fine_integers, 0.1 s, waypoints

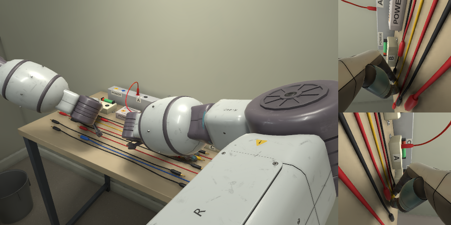R 820 -226 15, 5 -80 -60, 99 -5 14, 0, tips 18 45 153, 24 73 157, 9 54 93. L 820 313 15, 5 80 -60, -99 -5 -15, 0, tips 17 -47 153, 23 -74 157, 9 -54 93. Base. Camera 260 -314 483, 82 30 -48, 40 -91 11
81998,-22633,1499,17304,15300,-7190,0,1752,4455,15333,2371,7291,15674,879,5414,9312,82041,31311,1460,-17382,15321,7080,0,1720,-4672,15342,2345,-7448,15721,855,-5430,9292,0,0,0

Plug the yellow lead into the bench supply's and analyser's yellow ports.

82030,-22815,1028,17382,15459,-7267,47,2198,5007,15123,2616,6092,15310,877,5464,9258,82043,31508,940,-17492,15428,7130,74,2157,-4947,15323,2481,-6528,15504,810,-5390,9160,8,6,-3
